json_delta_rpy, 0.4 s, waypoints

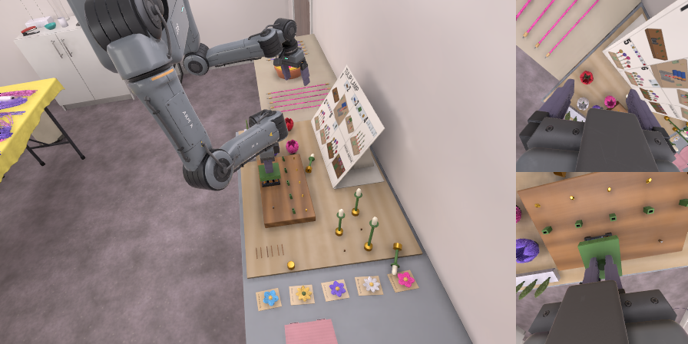R 255 -50 114, 0 -1 -100, 0 -100 1, 14. L 423 282 263, 17 1 -99, 61 -78 10, 94. Base. Camera 257 -845 928, -4 69 -72, 99 -8 -13

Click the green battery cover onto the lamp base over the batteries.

{"right": {"position": {"x": -1.1, "y": 1.7, "z": -8.4}, "rotation": {"roll": 0.1, "pitch": 0.0, "yaw": 0.0}, "grip": 0.00}, "left": {"position": {"x": 0.0, "y": -1.0, "z": -0.5}, "rotation": {"roll": -0.1, "pitch": 0.0, "yaw": 0.0}}, "base": {"forward": 0.0, "left": -0.1, "turn_left": 0.0}}
